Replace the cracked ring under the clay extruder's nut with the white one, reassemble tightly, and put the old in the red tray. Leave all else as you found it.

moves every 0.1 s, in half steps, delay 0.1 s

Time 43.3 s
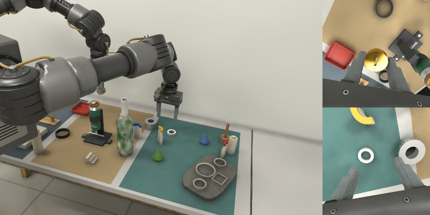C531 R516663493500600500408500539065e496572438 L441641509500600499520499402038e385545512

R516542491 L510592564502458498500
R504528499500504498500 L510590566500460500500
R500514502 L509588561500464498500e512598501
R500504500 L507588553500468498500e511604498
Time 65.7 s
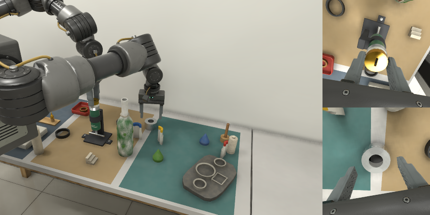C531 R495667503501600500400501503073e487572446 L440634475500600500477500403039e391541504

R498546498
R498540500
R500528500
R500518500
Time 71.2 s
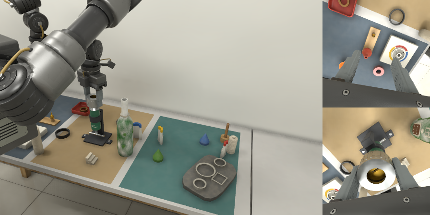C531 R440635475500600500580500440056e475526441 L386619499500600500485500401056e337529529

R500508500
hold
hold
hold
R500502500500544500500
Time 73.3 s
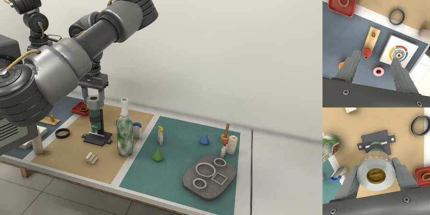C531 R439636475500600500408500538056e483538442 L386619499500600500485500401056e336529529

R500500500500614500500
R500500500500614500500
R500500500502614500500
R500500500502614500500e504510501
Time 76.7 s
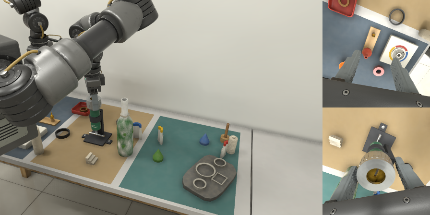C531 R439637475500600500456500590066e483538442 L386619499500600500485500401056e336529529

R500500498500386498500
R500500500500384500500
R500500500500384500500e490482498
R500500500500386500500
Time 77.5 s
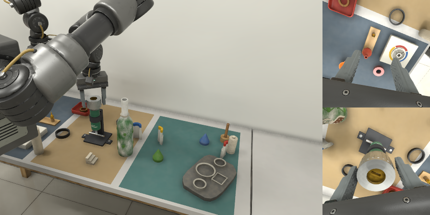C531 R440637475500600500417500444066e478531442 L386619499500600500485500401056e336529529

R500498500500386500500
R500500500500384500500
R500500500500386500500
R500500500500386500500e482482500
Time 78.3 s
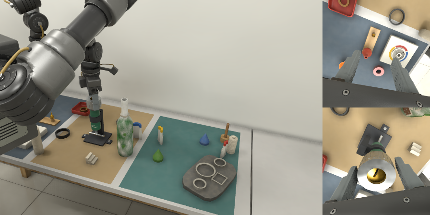C531 R439637475501600501558500419066e472525442 L386619499500600500485500401056e337529529

R500500500500452500500
R500500500
hold
hold
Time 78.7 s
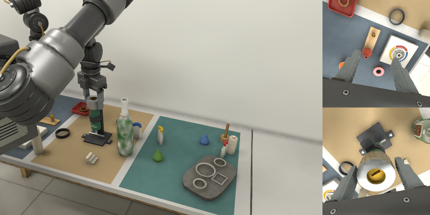C531 R439637475500600500581500441066e472524442 L386619499500600500485500401056e337529529

R500500500500500500460
R500500500500500500460
R500500500500500500460
R500500500500502500460
R500500500500500500490
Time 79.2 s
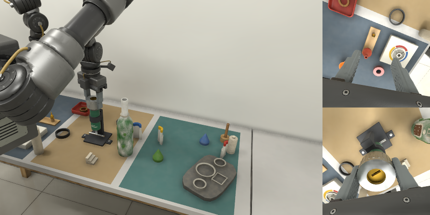C531 R439637475500600500581500441055e472524442 L386619499500600500485500401056e337529529

R500500500500500500490
R500500500500524500490
R500500500500568500500e504504499
R500500500500600500500
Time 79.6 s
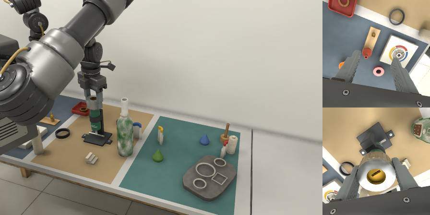C531 R439637475500600500577500437055e472524442 L386619499500600500485500401056e337529529

R500500500500612500500
R500500500500616500500
R500500500502614500500e512512501
R500500500502614500500
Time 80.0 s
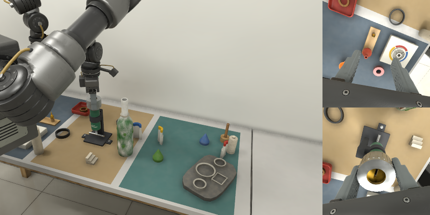C531 R440637475501600500514500401055e474527442 L386619499500600500485500401056e336529529

R500500500502614500500
R500500500502616500500
R500500500502614500500e513512499
R500500500502614500500
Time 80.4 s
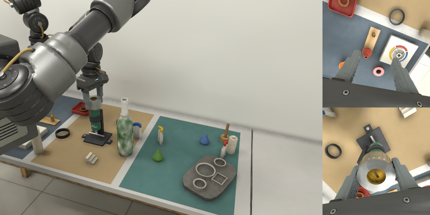C531 R439637475500600499431500428055e478531442 L386619499500600500485500401056e336529529

R500500500502614500500
R500500500502616500500
R500500500502614498500e508512500
R500500500502616498500
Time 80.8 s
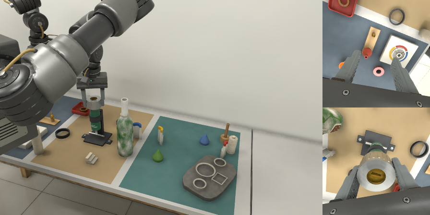C531 R439637475500600499400500499055e480534442 L386619499500600500485500401056e336529529

R500500500502614498500
R500500500502616498500e508512502
R500500500502616498500
R500500500502614500500
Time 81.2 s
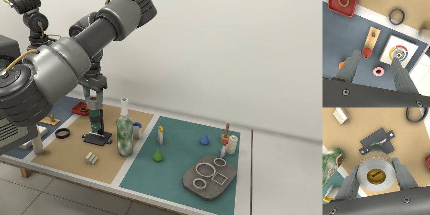C531 R439637475500600500430500571055e482537442 L386619499500600500485500401056e336529529

R500500500500616500500e508514500
R500500500502616500500
R500500500502614500500
R500500500502612500500
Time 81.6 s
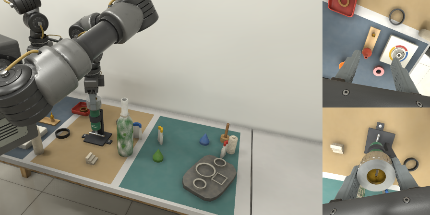C531 R439637475500600500503500600055e484541442 L386619499500600500485500401056e336529529

R500500500502614500500e506510499
R500500500502616500500
R500500500502616500500
R500500500502614500500
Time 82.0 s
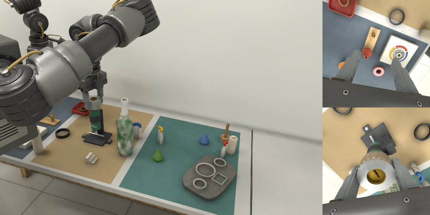C531 R439637475500600500567500575055e485542442 L386619499500600500485500401056e336529529

R500500500502614500500e504512501
R500500500502590498500
R500500500502548498500
hold
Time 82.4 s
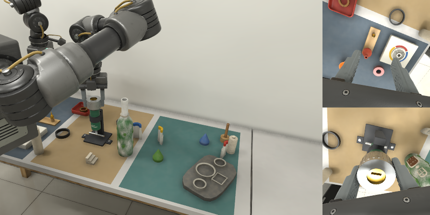C531 R439637475500600500600500509055e486545443 L386619499500600500485500401056e336529529

hold
hold
R500500500500500498511
hold
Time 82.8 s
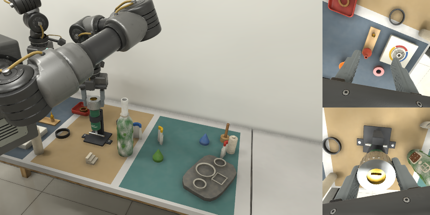C531 R439637475500600500600500503055e486545443 L386619499500600500485500401056e337529529

hold
hold
R500500498500476500500
R500500498500434500500
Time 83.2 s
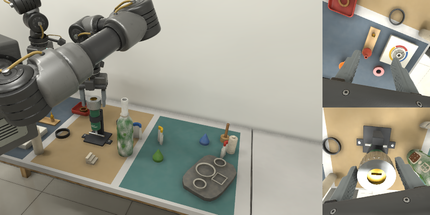C531 R439637475501600500600499504066e486545443 L386619499500600500485500401056e337529529

R500498500500400500500
R500498500500386500500e492480498
R500500500500386500500
R500500500500386500500
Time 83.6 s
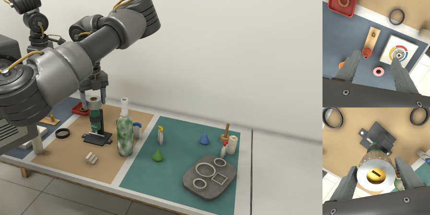C531 R440637475500600500568500573066e485542442 L386619499500600500485500401056e337529529

R500500500500386500500
R500498500500384500500e490482500
R500500498500384498500
R500500500500386498500
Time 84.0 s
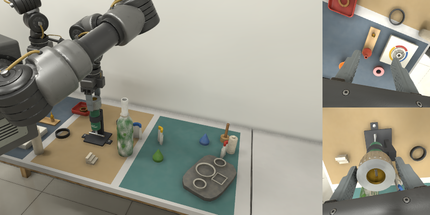C531 R439637475500600500495500600066e483539442 L386619499500600500485500401056e336529529

R500500500498386500500
R500498500498386500500e490482500
R500500500500384500500
R500500500500386500500
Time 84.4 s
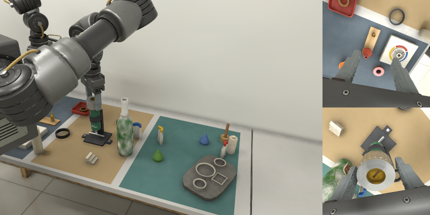C531 R440637475500600500432500573066e482538442 L386619499500600500485500401056e336529529

R500500500500386500500e490482498
R500498500500384500500
R500498498500386500500
R500498500500386500500
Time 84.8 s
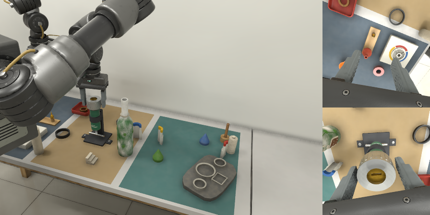C531 R439637475500600500400500492066e480533442 L386619499500600500485500401056e336529529

R500500500500384500500e488482499
R500500500500386500500
R500500500500384498500
R500500500500386500500
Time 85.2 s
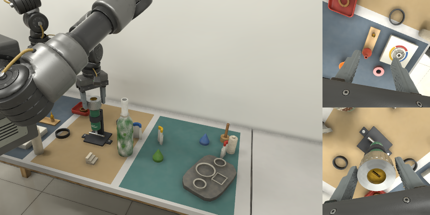C531 R440637475500600500430500429066e478531442 L386619499500600500485500401056e336529529

R500500500500386500500e485484501
R502500500500386500500
R500500500500384500500
R498500500498386500500
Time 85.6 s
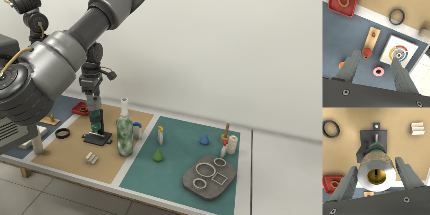C531 R440637475500600500512500401066e475527442 L386619499500600500485500401056e337529529

R500498500500384498500e480482500
R500498500500386500500
R500500498500410500500
R500500498500454500500
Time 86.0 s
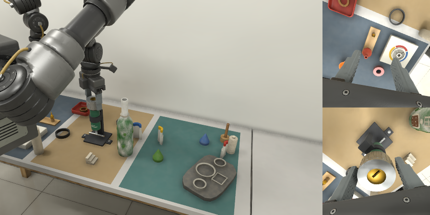C531 R439637475500600500576500436066e472524442 L386619499500600500485500401056e336529529

R500500500500486500500
R500500500
hold
R500500500500500500460
R500500500500500500460
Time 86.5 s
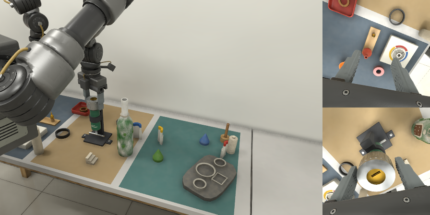C531 R440637475500600500580500441066e472524442 L386619499500600500485500401056e336529529

R500500500500500500460
R500500500500500500460
R500500498500500500490
R500500498500500500490
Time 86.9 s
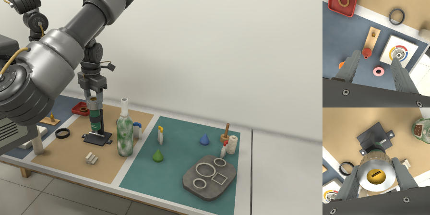C531 R440637475500600500581500441055e472524442 L386619499500600500485500401056e336529529

R500500498500508500490
R500500498500544500500
R500500498500586500500e506508501
R500500500500608500500
R500500500500614500500
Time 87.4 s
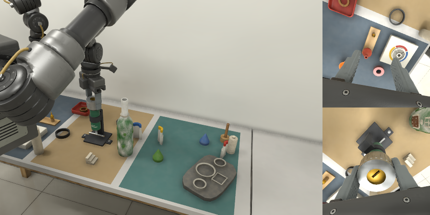C531 R440637475500600500551500414055e473526442 L386619499500600500485500401056e336529529

R500500500500614500500
R500500500500616500500e512514501
R500500500502614500500
R500500500502614500500
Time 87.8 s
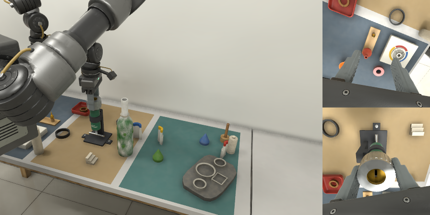C531 R440637475501600500484500401055e475528442 L386619499500600500485500401056e336529529

R500500500502614500500
R500500500502614500500e510512500
R500500500502616500500
R500500500502616500500
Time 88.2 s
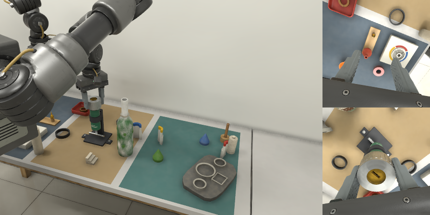C531 R440637475500600499413500451055e478532442 L386619499500600500485500401056e336529529

R500500500502616500500
R500500500502614500500e508512500
R500500500502614500500
R500500500502614500500
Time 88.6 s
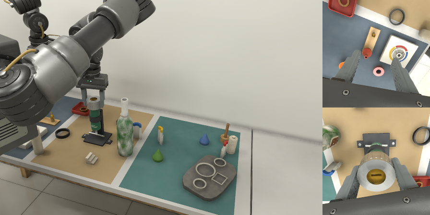C531 R439637475500600500404500529055e481535442 L386619499500600500485500401056e336529529

R502500500502614500500
R502500500502614500500e508514500
R502500500502616500500
R502500500502616500500
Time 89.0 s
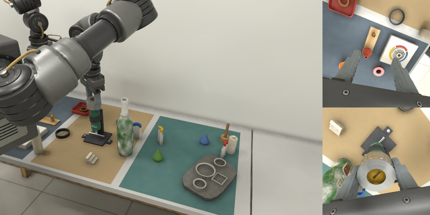C531 R439637475500600500454500589055e483539442 L386619499500600500485500401056e336529529

R502500500502614500500
R502500500502616500500e506512499
R502500500502614500500
R502500500502614500500
